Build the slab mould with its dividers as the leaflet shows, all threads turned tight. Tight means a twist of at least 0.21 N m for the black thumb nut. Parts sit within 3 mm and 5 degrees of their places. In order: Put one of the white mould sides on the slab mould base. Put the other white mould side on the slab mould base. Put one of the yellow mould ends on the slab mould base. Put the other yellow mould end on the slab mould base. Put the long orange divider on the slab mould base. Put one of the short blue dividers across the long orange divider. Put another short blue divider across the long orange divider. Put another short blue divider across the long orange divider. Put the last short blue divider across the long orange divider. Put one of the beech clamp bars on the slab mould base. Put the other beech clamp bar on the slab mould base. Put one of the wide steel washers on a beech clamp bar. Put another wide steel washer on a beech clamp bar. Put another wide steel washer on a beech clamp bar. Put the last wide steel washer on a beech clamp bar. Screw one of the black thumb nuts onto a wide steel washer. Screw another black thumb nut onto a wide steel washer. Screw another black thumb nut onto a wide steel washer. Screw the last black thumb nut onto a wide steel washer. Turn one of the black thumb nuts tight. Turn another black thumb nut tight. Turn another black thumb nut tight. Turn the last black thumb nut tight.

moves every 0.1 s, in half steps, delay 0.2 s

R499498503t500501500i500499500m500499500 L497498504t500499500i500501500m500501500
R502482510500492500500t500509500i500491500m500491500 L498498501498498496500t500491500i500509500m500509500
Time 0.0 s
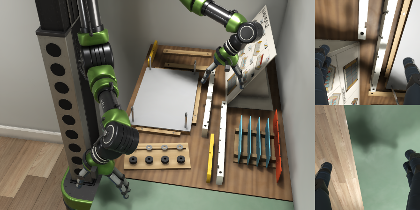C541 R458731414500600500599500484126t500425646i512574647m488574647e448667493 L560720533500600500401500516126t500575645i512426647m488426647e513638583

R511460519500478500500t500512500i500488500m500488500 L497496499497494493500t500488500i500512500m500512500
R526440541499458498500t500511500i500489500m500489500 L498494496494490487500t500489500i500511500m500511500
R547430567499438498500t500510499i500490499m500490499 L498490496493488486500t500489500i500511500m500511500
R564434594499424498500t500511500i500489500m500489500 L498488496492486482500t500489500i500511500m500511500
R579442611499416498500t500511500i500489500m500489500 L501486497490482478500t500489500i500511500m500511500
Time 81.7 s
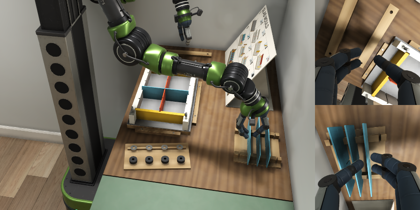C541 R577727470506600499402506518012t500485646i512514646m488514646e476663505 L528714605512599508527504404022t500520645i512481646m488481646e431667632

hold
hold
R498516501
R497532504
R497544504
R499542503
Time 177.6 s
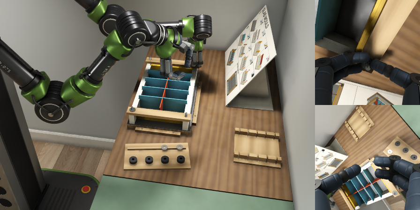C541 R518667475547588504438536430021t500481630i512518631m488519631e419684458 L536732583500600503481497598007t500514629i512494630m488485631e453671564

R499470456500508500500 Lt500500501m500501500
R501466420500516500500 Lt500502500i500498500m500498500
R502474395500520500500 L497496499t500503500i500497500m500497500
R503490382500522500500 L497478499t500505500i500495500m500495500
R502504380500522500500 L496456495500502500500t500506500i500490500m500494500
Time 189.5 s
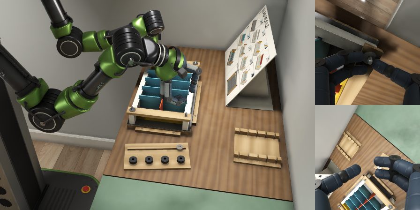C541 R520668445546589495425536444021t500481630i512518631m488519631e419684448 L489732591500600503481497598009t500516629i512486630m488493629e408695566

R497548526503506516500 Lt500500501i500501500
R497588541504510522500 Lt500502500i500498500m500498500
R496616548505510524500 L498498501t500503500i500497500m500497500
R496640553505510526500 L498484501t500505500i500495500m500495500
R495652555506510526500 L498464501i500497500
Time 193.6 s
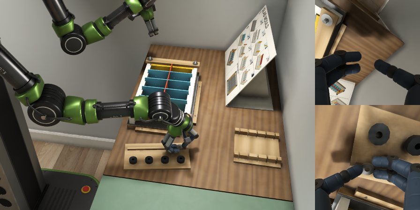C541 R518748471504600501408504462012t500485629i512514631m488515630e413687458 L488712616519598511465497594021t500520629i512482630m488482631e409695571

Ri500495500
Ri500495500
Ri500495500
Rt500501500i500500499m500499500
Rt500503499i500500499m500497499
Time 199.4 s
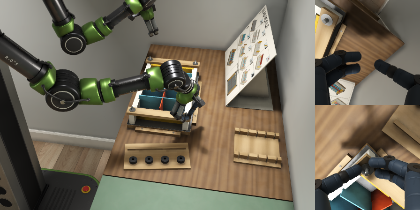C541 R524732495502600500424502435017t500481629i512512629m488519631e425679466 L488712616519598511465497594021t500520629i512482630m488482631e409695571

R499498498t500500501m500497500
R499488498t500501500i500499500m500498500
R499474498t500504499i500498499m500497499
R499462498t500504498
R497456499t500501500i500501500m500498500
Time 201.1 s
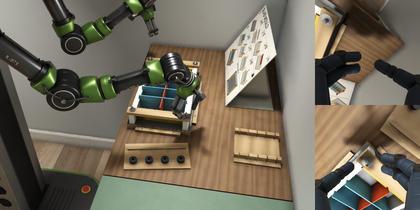C541 R524725495502600500424502435061t500460644i512539645m488539646e425679466 L488712616519598511465497594021t500520629i512482630m488482631e409695571

Rt500494499i500506499m500506499
Rt500495499m500502499
R497498497t500502500i500496500m500497500
R497490493500496500500t500511500i500488500m500488500
R496484486500494500500
R495480476500490500500t500510499i500490499m500490499
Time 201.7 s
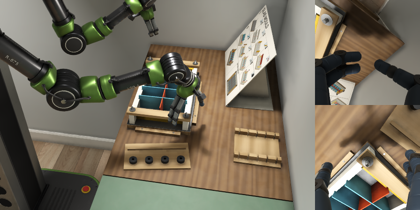C541 R524725495502600500424502435126t500426646i512573647m488573647e425679466 L488712616519598511465497594021t500520629i512482630m488482631e409695571

R492480468498488501500t500509499i500489499m500490499
R490484460499484503500t500510500i500489500m500489500
R490488454499482503500t500511500i500488500m500488500
R489492448499482503500t500511500i500487500m500488500
R489496443500480500500t500511500i500488500m500488500
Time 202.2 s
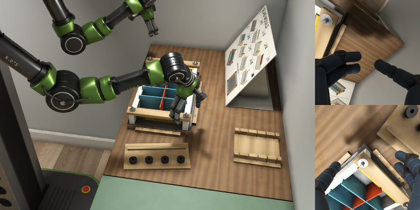C541 R524722491502600500429501430094t500443646i512555646m488555647e425679464 L488712616519598511465497594021t500520629i512482630m488482631e409695571

R487500440500480500500t500511500i500488500m500488500
R488502435498480501500t500511500i500488500m500488500
R488506435499480503500t500512500i500488500m500488500
R488510435499478503500t500512500i500488500m500488500
R488514435499478503500t500511500i500495500m500495500
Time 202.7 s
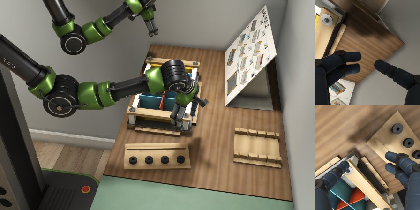C541 R522722480501600500439500421061t500459646i512537647m488538647e425680459 L488712616519598511465497594021t500520629i512482630m488482631e409695571

R488518437498478501500t500506500i500495500m500495500
R488524441498480501500t500502499i500498500
R488530446498482501500t500505498i500495499m500494499
R488532450498484501500t500502500i500499500m500499500
R490536459500486500500t500505499i500498499m500497499
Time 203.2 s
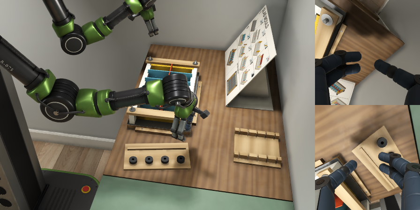C541 R520725467500600499451499413038t500472646i512527647m488528647e425680454 L488712616519598511465497594021t500520629i512482630m488482631e409695571

R492536464500488500500t500499501i500500501m500500501
R494538472500488500500
R495536480
R496534486498494501500
R496532491498496501500
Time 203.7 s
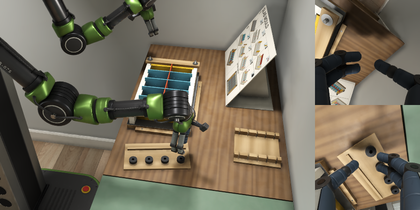C541 R518732459500600498460498408033t500475645i512525647m488525647e425680451 L488712616519598511465497594021t500520629i512482630m488482631e409695571

R497526495500496500500
R497518497
hold
hold
hold
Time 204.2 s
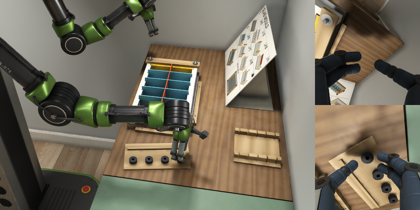C541 R518739457499600498464498407034t500474646i512525647m488525647e426679450 L488712616519598511465497594021t500520629i512482630m488482631e409695571

hold
R498514501 L497498499
R499528503
R499536503
R498534501
R497524499500500500500
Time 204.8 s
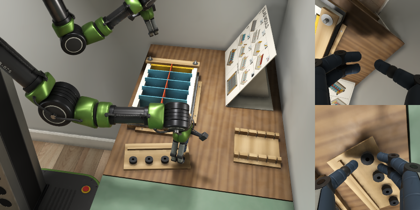C541 R518741457499600498464498407034t500474646i512525647m488525647e426679450 L488712616519598511465497594021t500520629i512482630m488482631e409695571

R497512499
hold
hold
hold
Rt500505500i500494500m500493500
hold
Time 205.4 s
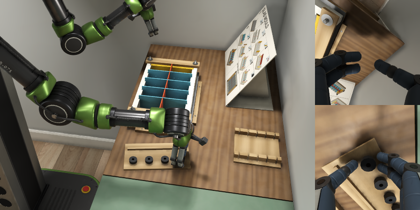C541 R518745458499600498464498407034t500474646i512525647m488525647e426679450 L488712616519598511465497594021t500520629i512482630m488482631e409695571

Rt500505500i500494500
Rt500506500i500494499m500493499
Rt500505500i500494500m500493500
Rt500503500i500494500
Rt500503499i500498499m500498499
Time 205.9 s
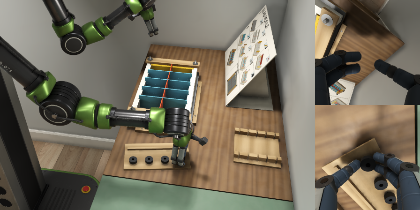C541 R518745458499600498464498407021t500480646i512518647m488518647e426679450 L488712616519598511465497594021t500520629i512482630m488482631e409695571

Rt500507497i500496498m500495497
Rt500512496i500494497m500492496
Rt500512495i500492497m500491496
R498490501
R498476501500498500500t500511496i500491497m500491497
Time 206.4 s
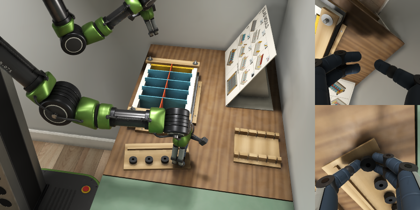C541 R518745458499600498464498407017t500482645i512517647m488516647e426679450 L488712616519598511465497594021t500520629i512482630m488482631e409695571

R500456513498492501500m500490497
R502442532498484501500
R507428558498474501500
R510420584498466501500
R512416607496458502500
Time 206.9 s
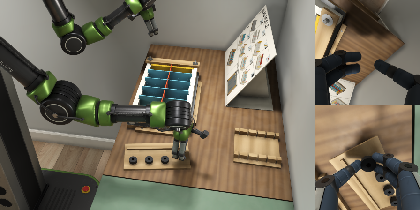C541 R519739460499600497469497405017t500482645i512517647m488516647e427678451 L488711616519598511465497594021t500520629i512482630m488482631e409695571

R513416624496454500500
R515422628496452500500
R513434624497454499500
R510452608498458501500
R506474585498464501500
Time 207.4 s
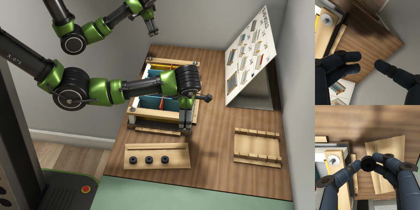C541 R522723482500600494497494400017t500482645i512517647m488516647e434673459 L488712616519598511465497594021t500520629i512482630m488482631e409695571

R505490557498472501500
R501498530
hold
R496500502502498499500
R497498499
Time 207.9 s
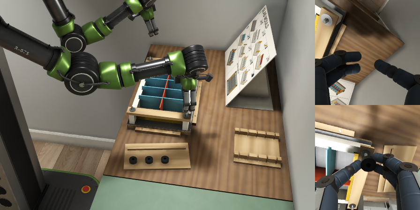C541 R523719497501600493518493402017t500482645i512517647m488516647e441665468 L488712616519598511465497594021t500520629i512482630m488482631e409695571

hold
hold
R497506499
R497514499502500499500
R497522497
R497522497504500498500
